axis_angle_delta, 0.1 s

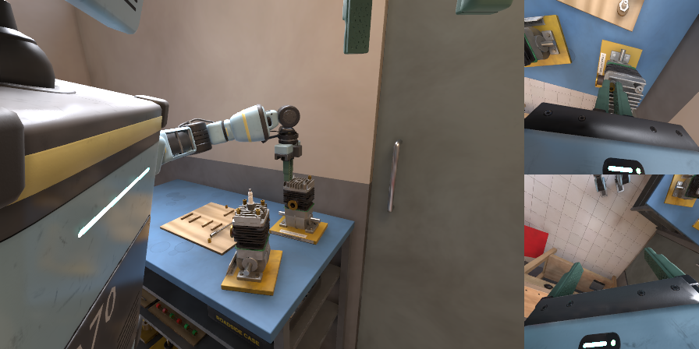R 357 -75 534, 0 0 -100, 0 100 0, 110. L 433 573 214, -1 1 -100, 61 79 0, 9. Base. Camera 236 -255 489, 12 95 -30, 99 -14 -4

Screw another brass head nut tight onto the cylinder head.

right position: 0.0 0.0 0.0
left position: 0.1 0.0 0.1; rotation: -0.02 0.01 -1.00 26.5; gripper: 0.0
base: 0.0 0.0 0.0
